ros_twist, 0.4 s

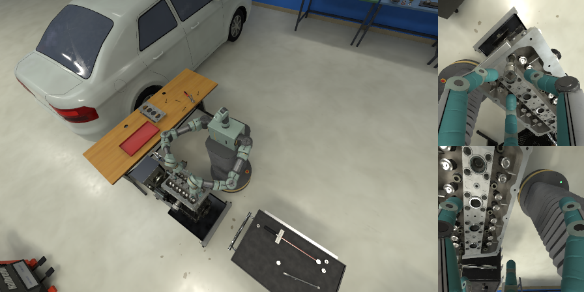R 504 -160 1031, -12 9 -99, -96 26 14, 142, tips 0 -82 146, 71 41 147, -71 41 147. L 599 66 1027, 17 0 -99, 97 -18 17, 44, tips 0 30 147, 26 -15 147, -26 -15 146. Base. Camera 750 552 2515, -37 -34 -87, -56 82 -9

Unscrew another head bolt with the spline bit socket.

right_twist: {linear: {x: 0.000, y: 0.000, z: 0.000}, angular: {x: 0.00, y: 0.00, z: 0.00}}
right_gripper: {position: 0.142}
right_thumb: {thumb_x: 0.000, thumb_y: 0.000, thumb_z: 0.000}
right_index: {index_x: 0.000, index_y: 0.000, index_z: 0.000}
right_middle: {middle_x: 0.000, middle_y: 0.000, middle_z: 0.000}
left_twist: {linear: {x: 0.001, y: 0.005, z: -0.063}, angular: {x: 0.00, y: 0.00, z: 0.00}}
left_gripper: {position: 0.044}
left_thumb: {thumb_x: 0.000, thumb_y: 0.000, thumb_z: 0.000}
left_index: {index_x: 0.000, index_y: 0.000, index_z: 0.000}
left_middle: {middle_x: 0.000, middle_y: 0.000, middle_z: 0.000}
cmd_vel: {linear: {x: 0.000, y: 0.000}, angular: {z: 0.000}}
